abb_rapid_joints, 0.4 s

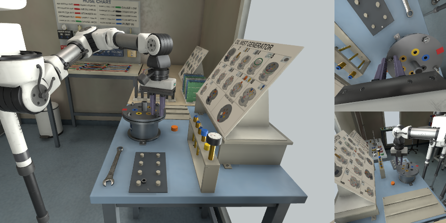R joints -67 109 78 122 67 90 -115, 626 14 968, 0 0 -100, -84 54 0, 20. Torso joints 575. Camera 485 -579 1237, 26 88 -40, 96 -26 5
MoveAbsJ [-67.3,109.1,77.7,122.2,67.4,89.5,-114.6], vmax, fine, tool0;
g_MoveTo 19.9;
Set_torso [574.7];

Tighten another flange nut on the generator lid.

MoveAbsJ [-67.4,109.6,78.1,122.3,67.2,88.9,-138.8], vmax, fine, tool0;
g_MoveTo 0.0;
